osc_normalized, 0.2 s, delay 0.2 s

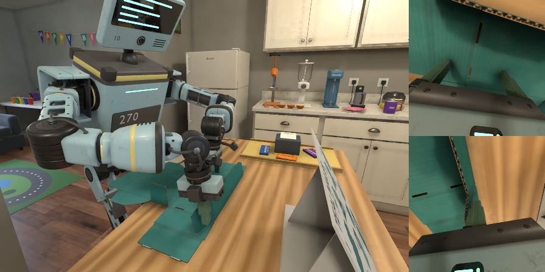R 598 -210 889, 15 3 -99, 97 17 15, 0. L 462 39 866, -1 -1 -100, 16 -99 1, 110. Base. Camera 860 -606 1274, -53 79 -30, 83 55 -1

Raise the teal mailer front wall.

[-0.028, 0.195, -0.041, 0.000, 0.000, 0.000, 1.00, 0.000, 0.000, 0.000, 0.000, 0.000, 0.000, -1.00, 0.001, -0.002, -0.002]
